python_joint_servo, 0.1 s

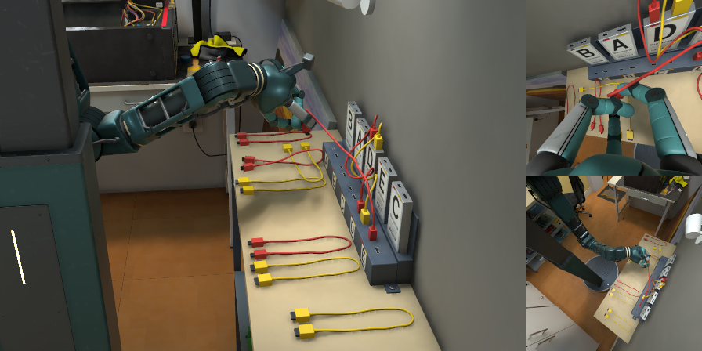R joints 99 7 113 59 -61 113, 140 -495 169, 27 -64 -72, -67 41 -62, 17, tips 0 22 124, 12 7 151, -12 7 150. Torso joints 670. Base. Camera -1023 -284 688, 87 -10 -48, -11 -99 0
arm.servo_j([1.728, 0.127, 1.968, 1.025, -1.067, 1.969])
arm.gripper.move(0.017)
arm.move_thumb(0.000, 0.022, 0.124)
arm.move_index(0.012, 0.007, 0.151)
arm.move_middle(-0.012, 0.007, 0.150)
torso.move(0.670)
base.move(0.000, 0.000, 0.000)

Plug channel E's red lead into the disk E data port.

arm.servo_j([1.730, 0.117, 1.973, 1.022, -1.050, 1.974])
arm.gripper.move(0.002)
arm.move_index(-0.009, -0.005, 0.136)
arm.move_middle(0.009, -0.005, 0.136)
